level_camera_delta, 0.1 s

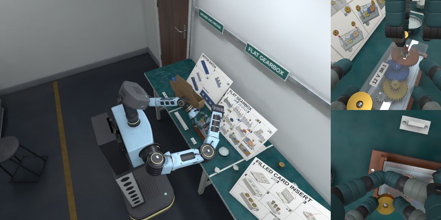R 256 1161 765, -11 99 -9, -60 1 80, 0, tips 19 -6 126, 19 4 126, -19 16 130, -19 -17 131. L 224 1170 847, 66 53 -53, -63 1 -78, 75, tips 19 45 131, 19 -46 131, -19 -41 132, -19 39 132. Base. Camera 1259, -3 76 64, 100 4 0

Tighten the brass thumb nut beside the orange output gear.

R501499501500501500500t500504498i500492496m500479490r500522489 L499501500500498500499t500500500i500500500m500514499r500486499 B500500500
